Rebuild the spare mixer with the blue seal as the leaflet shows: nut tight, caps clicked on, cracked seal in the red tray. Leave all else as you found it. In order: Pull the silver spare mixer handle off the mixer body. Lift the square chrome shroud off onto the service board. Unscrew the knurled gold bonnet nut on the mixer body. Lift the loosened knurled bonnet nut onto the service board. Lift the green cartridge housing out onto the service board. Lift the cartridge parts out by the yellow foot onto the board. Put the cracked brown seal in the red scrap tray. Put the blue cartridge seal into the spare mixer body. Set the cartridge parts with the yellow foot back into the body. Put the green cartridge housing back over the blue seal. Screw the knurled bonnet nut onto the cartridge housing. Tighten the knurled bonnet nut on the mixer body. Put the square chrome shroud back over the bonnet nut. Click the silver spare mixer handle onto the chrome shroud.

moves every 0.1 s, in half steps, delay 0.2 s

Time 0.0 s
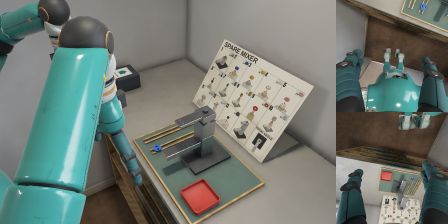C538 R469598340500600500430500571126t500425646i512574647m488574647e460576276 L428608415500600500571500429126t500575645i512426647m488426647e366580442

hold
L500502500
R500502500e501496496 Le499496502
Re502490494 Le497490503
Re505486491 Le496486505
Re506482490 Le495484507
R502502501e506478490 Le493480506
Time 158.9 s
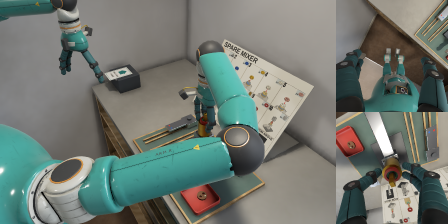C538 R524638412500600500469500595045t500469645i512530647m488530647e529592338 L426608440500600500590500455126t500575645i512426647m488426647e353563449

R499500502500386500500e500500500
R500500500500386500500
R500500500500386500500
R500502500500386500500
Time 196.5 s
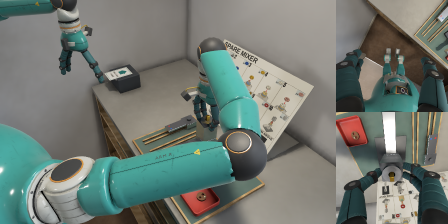C538 R525635409501600502462499592043t500469645i512529646m488529646e529591334 L426608440500600500590500455126t500575645i512426647m488426647e353563449

Rt500497500i500504500m500504500
Rt500493500i500507500m500507500
hold
Rm500504500
hold
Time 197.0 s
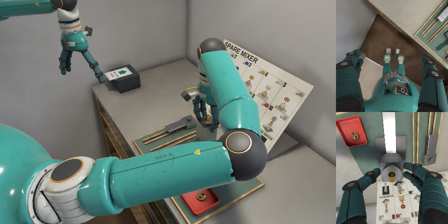C538 R525635409501600502462499592052t500465645i512534646m488534647e529591334 L426608440500600500590500455126t500575645i512426647m488426647e353563449

hold
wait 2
R500486500
R500472500
R500456500
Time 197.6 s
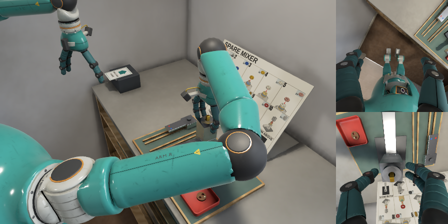C538 R525635409501600502462499592060t500461645i512538646m488538647e529591335 L426608440500600500590500455126t500575645i512426647m488426647e353563449

R500448500e495482509
R500458500
R500474500
R500488500
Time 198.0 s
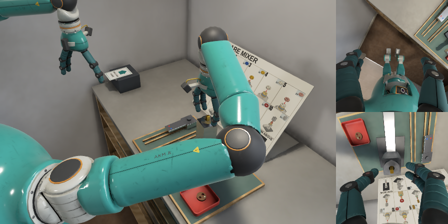C538 R525626409501600502462499592060t500461645i512538646m488538647e528589336 L426608440500600500590500455126t500575645i512426647m488426647e353563449

R500494500
hold
hold
hold
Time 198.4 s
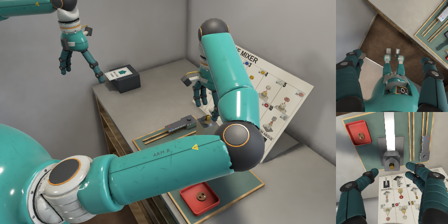C538 R525623409501600502462499592060t500461645i512538646m488538647e528588337 L426608440500600500590500455126t500575645i512426647m488426647e353563449

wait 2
R500490506
R496482516
R489492539500498500500
R484508563500496500500
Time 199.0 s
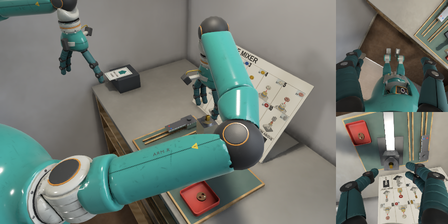C538 R525621410501600502462499592060t500461645i512538646m488538647e528588338 L426608440500600500590500455126t500575645i512426647m488426647e353563449

R480526580498494499500
R480542585497492501500
R481554583499492502500
R481560578500492500500e479516565
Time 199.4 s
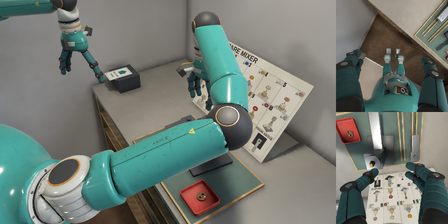C538 R521624424501600501458500591060t500461645i512538646m488538647e526588350 L426608440500600500590500455126t500575645i512426647m488426647e353563449

R481564572500492500500
R482568568500492500500
R484578563500494500500
R488584553
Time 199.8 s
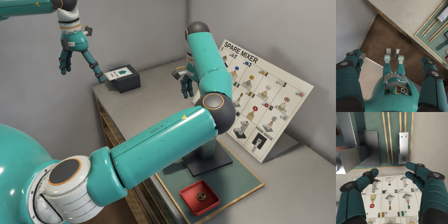C538 R517638441500600500453500588060t500461645i512538646m488538647e522593366 L426608440500600500590500455126t500575645i512426647m488426647e353563449

R491580539503498499500
R494570526
R497550514
R499530504500500500500
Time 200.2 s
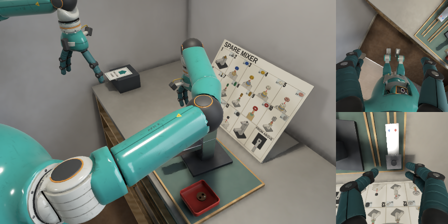C538 R515655451500600500451500587060t500461645i512538646m488538647e517601376 L426608440500600500590500455126t500575645i512426647m488426647e353563449

R499514502
R500508500
hold
hold
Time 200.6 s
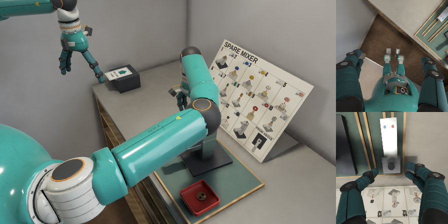C538 R514661452500600500451500587060t500461645i512538646m488538647e517605378 L426608440500600500590500455126t500575645i512426647m488426647e353563449

hold
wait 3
R500512500
R499524497
R499532497500498500500e503510497
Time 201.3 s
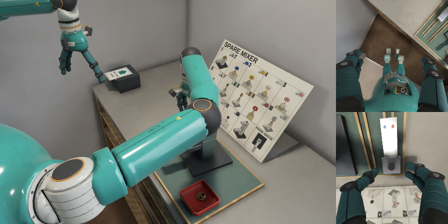C538 R514661452500600500451500587060t500461645i512538646m488538647e517605378 L426608440500600500590500455126t500575645i512426647m488426647e353563449

R499532497e503510499
R499528497e502510501
R500520500e501506498
hold
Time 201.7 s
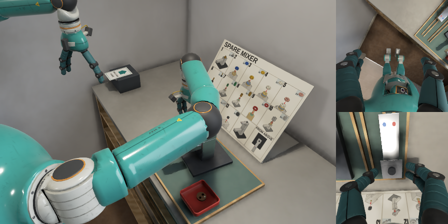C538 R514667452500600500450500587060t500461645i512538646m488538647e517608377 L426608440500600500590500455126t500575645i512426647m488426647e353563449

R500502500
Rt500504500i500496500m500496500
Rt500505500i500495500m500495500
Rm500495500
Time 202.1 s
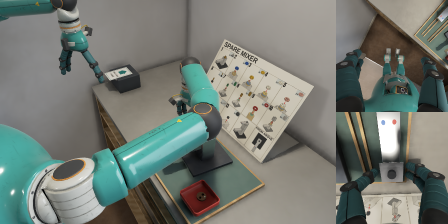C538 R514670452500600500450500586060t500461645i512538646m488538647e517608377 L426608440500600500590500455126t500575645i512426647m488426647e353563449

Rt500505500i500495500m500495500
Rt500505500i500495500m500495500
Rt500505500m500495500
Rt500501500i500495500m500495500
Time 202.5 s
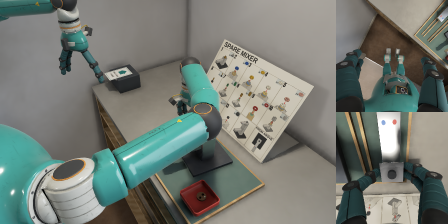C538 R514670452500600500450500586048t500467645i512532646m488532647e518608377 L426608440500600500590500455126t500575645i512426647m488426647e353563449

Rt500507499i500495499m500495499
Rt500521494i500485496m500485496
Rt500534486i500476492m500476492
Rt500536484i500473491m500473490
Rt500536484i500472491m500471490
hold
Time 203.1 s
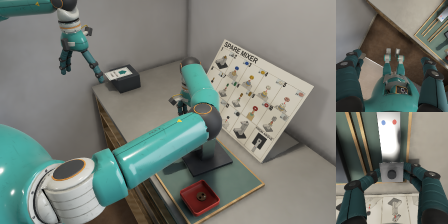C538 R514670452500600500450500586042t500470645i512529646m488529646e518608377 L426608440500600500590500455126t500575645i512426647m488426647e353563449

Rt500535485
hold
R500498500
R500488500
R500474500
R501448496500502500500
R501426492
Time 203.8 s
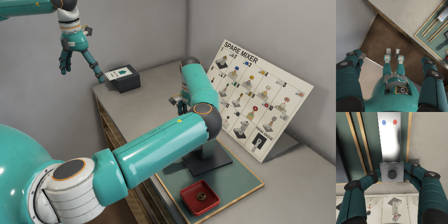C538 R514669452500600500450500586041t500471645i512529646m488529646e518608377 L426608440500600500590500455126t500575645i512426647m488426647e353563449

R505414482500504500500
R507410471500506500500
R510410459e514454465
R512414451500504500500
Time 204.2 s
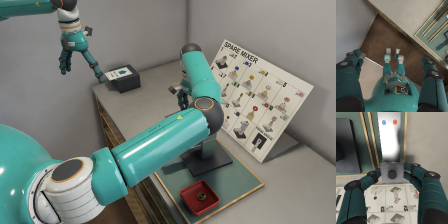C538 R515655450500600500451500587041t500471645i512529646m488529646e518602375 L426608440500600500590500455126t500575645i512426647m488426647e353563449

R515418444499506502500
R516428436497508501500
R518432430500506500500
R520438426500504500500
